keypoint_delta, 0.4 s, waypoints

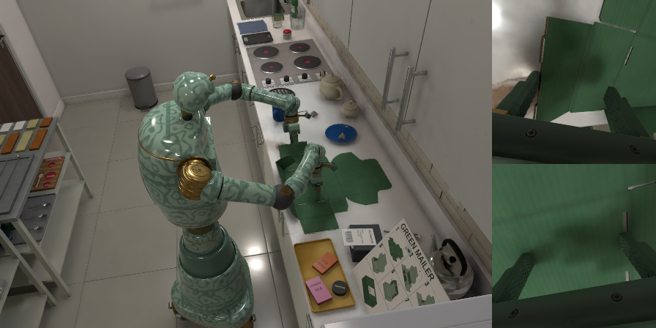R 191 1259 1230, 1 100 0, 14 0 -99, 110. L 133 1221 1497, 6 94 -34, 12 -35 -93, 81. Base. Camera 1273, -6 66 75, 100 8 0

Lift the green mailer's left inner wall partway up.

R499513500496501503500500494 L506470470500481482503498465
